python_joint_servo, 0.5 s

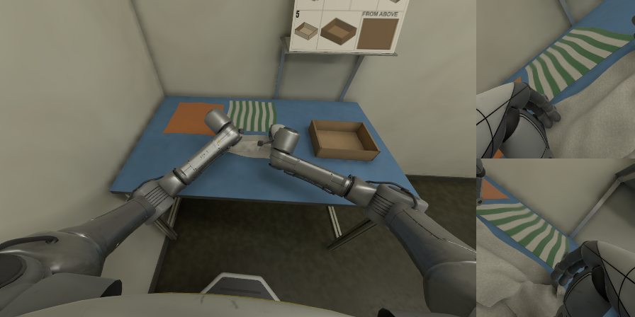R joints 43 31 -60 92 4 -66 73, 735 -103 826, 26 0 -97, 97 1 26, 56, tips 13 17 134, 25 89 135, 7 89 135, -12 89 131. L joints 38 14 -33 84 9 -77 41, 738 104 817, 2 0 -100, -100 3 -2, 61, tips 12 -11 134, 25 -88 136, 6 -87 135, -12 -89 131. Torso joints 721. Base. Head 5 50. Camera 132 6 1415, 64 6 -77, 9 -100 0
right.servo_j([0.758, 0.543, -1.049, 1.609, 0.065, -1.148, 1.276])
right.gripper.move(0.056)
right.move_thumb(0.013, 0.017, 0.134)
right.move_index(0.025, 0.089, 0.135)
right.move_middle(0.007, 0.089, 0.135)
right.move_ring(-0.012, 0.089, 0.131)
left.servo_j([0.667, 0.245, -0.580, 1.462, 0.156, -1.337, 0.716])
left.gripper.move(0.061)
left.move_thumb(0.012, -0.011, 0.134)
left.move_index(0.025, -0.088, 0.136)
left.move_middle(0.006, -0.087, 0.135)
left.move_ring(-0.012, -0.089, 0.131)
torso.move(0.721)
base.move(0.000, 0.000, 0.000)
head.move(0.086, 0.871)

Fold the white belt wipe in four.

right.servo_j([0.728, 0.564, -1.046, 1.656, 0.048, -1.163, 1.281])
right.gripper.move(0.064)
right.move_thumb(0.012, 0.009, 0.134)
left.servo_j([0.688, 0.262, -0.580, 1.423, 0.209, -1.284, 0.654])
left.gripper.move(0.059)
left.move_thumb(0.013, -0.014, 0.134)
left.move_middle(0.006, -0.089, 0.135)
